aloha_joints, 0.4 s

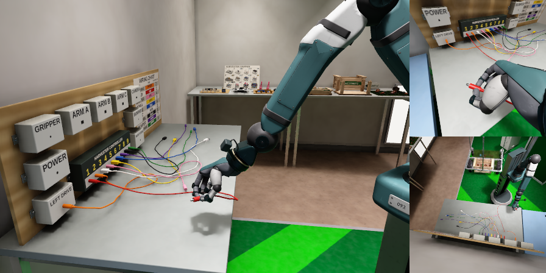R joints 43 29 123 -15 61, 487 -347 103, 59 17 -79, 3 -98 -19, 1, tips 18 34 106, 19 57 108, 7 44 65. Torso joints 635. Base. Camera 799 215 491, -48 -82 -31, -86 51 -1
[0.750, 0.509, 2.152, -0.254, 1.063, 0.01, 0.018, 0.034, 0.106, 0.019, 0.057, 0.108, 0.007, 0.044, 0.065, 0.635, 0.000, 0.000, 0.000]

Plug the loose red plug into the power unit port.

[0.747, 0.493, 1.948, 0.046, 1.235, 0.00, 0.019, 0.038, 0.104, 0.020, 0.050, 0.105, 0.007, 0.045, 0.064, 0.635, 0.000, 0.000, 0.000]
